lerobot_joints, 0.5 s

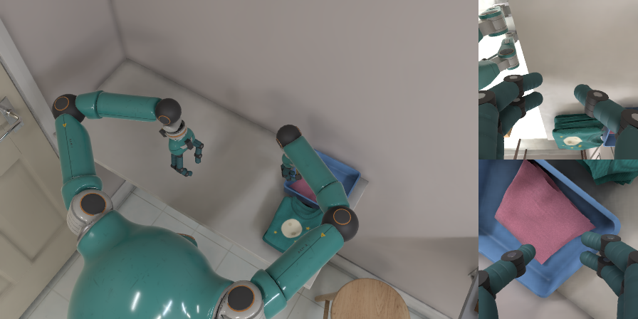R joints 107 46 -76 83 77 -93 -67, 600 -144 885, 17 -22 -96, -58 77 -28, 47, tips 0 -33 145, 12 31 147, -12 31 147. L joints 96 77 -53 124 109 -84 -116, 399 148 970, -3 -27 -96, 99 -13 0, 32, tips 0 25 145, 12 -24 147, -12 -24 147. Torso joints 412. Base. Camera -177 -369 2280, 44 26 -86, 52 -85 1
{"right_j1.pos": 107.1, "right_j2.pos": 46.4, "right_j3.pos": -76.2, "right_j4.pos": 83.0, "right_j5.pos": 77.3, "right_j6.pos": -93.2, "right_j7.pos": -67.0, "right_grip.pos": 37, "right_thumb_x.pos": 0.0, "right_thumb_y.pos": -32.6, "right_thumb_z.pos": 145.2, "right_index_x.pos": 11.5, "right_index_y.pos": 31.4, "right_index_z.pos": 146.5, "right_middle_x.pos": -11.5, "right_middle_y.pos": 30.7, "right_middle_z.pos": 146.8, "left_j1.pos": 96.2, "left_j2.pos": 76.9, "left_j3.pos": -53.4, "left_j4.pos": 124.5, "left_j5.pos": 108.6, "left_j6.pos": -84.1, "left_j7.pos": -116.0, "left_grip.pos": 26, "left_thumb_x.pos": 0.0, "left_thumb_y.pos": 25.5, "left_thumb_z.pos": 145.3, "left_index_x.pos": 11.5, "left_index_y.pos": -24.1, "left_index_z.pos": 146.6, "left_middle_x.pos": -11.5, "left_middle_y.pos": -23.9, "left_middle_z.pos": 146.9, "t1.pos": 411.5, "forward.pos": 0.0, "left.pos": 0.0, "turn_left.pos": 0.0}

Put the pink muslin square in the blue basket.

{"right_j1.pos": 108.0, "right_j2.pos": 46.3, "right_j3.pos": -74.6, "right_j4.pos": 81.8, "right_j5.pos": 79.6, "right_j6.pos": -94.3, "right_j7.pos": -68.1, "right_grip.pos": 37, "right_thumb_x.pos": 0.0, "right_thumb_y.pos": -32.9, "right_thumb_z.pos": 145.2, "right_index_x.pos": 11.5, "right_index_y.pos": 31.6, "right_index_z.pos": 146.5, "right_middle_x.pos": -11.5, "right_middle_y.pos": 31.4, "right_middle_z.pos": 147.0, "left_j1.pos": 96.2, "left_j2.pos": 76.9, "left_j3.pos": -53.4, "left_j4.pos": 124.5, "left_j5.pos": 108.6, "left_j6.pos": -84.1, "left_j7.pos": -116.0, "left_grip.pos": 25, "left_thumb_x.pos": 0.0, "left_thumb_y.pos": 25.7, "left_thumb_z.pos": 145.5, "left_index_x.pos": 11.5, "left_index_y.pos": -24.0, "left_index_z.pos": 146.7, "left_middle_x.pos": -11.5, "left_middle_y.pos": -24.3, "left_middle_z.pos": 147.0, "t1.pos": 411.5, "forward.pos": 0.0, "left.pos": 0.0, "turn_left.pos": 0.0}
